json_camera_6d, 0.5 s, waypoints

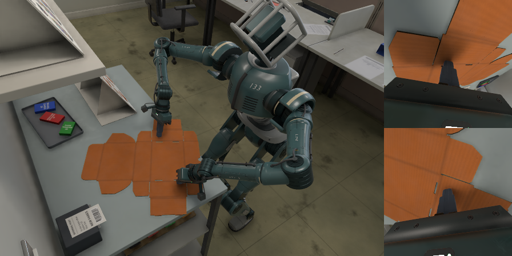R -157 30 1344, -15 90 42, -56 -43 71, 0. L -50 219 1157, -50 36 79, -86 -17 -47, 0. Base. Camera 983, 7 -72 -70
{"right": {"position": [-0.157, 0.030, 1.344], "rotation": [-0.812, 0.125, -0.571, -0.563, -0.426, 0.708], "gripper": 0.000}, "left": {"position": [-0.050, 0.219, 1.157], "rotation": [0.032, 0.918, -0.395, -0.864, -0.173, -0.472], "gripper": 0.000}, "base": [0.000, 0.000, 0.000]}

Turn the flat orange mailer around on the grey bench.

{"right": {"position": [-0.161, 0.041, 1.342], "rotation": [-0.816, 0.131, -0.563, -0.558, -0.432, 0.708], "gripper": 0.000}, "left": {"position": [0.025, 0.203, 1.190], "rotation": [0.034, 0.920, -0.391, -0.873, -0.163, -0.459], "gripper": 0.000}, "base": [0.000, 0.000, 0.000]}
